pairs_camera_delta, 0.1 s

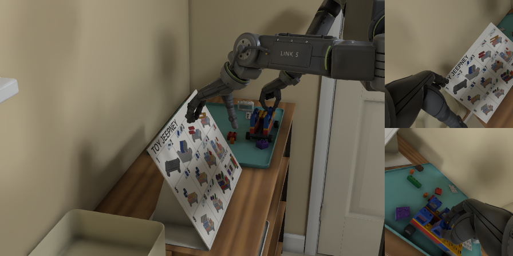R 276 -71 1790, 1 91 41, -95 -12 28, 11, tips 12 27 104, 20 50 105, 5 50 105, -8 36 48, -18 34 43. L 49 -17 1130, 1 91 41, 88 19 -44, 81, tips 13 10 103, 18 -89 104, 3 -90 105, -11 -90 102, -24 -88 86. Base. Camera 1570, -1 -91 -41

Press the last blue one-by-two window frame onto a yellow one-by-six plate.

R: position x=+0 y=+0 z=+0 rotation rx=+0.0 ry=+0.1 rz=-0.1 grip=-11 thumb thumb_x=+2 thumb_y=+16 thumb_z=-6 index index_x=-2 index_y=-8 index_z=-3 middle middle_x=+0 middle_y=-8 middle_z=-4 ring ring_x=+0 ring_y=-1 ring_z=+1 little little_x=+1 little_y=-1 little_z=+1 | L: position x=+0 y=+0 z=+0 | base forward=+0 left=+0 turn_left=+0.0
